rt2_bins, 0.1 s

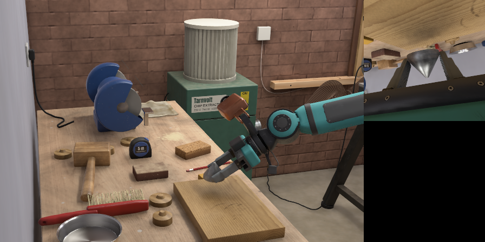R 612 257 88, 67 47 -57, -58 82 -1, 59. Camera 124 1360 660, 45 -83 -33, -88 -48 1

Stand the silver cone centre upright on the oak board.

0 120 135 126 128 128 127 142
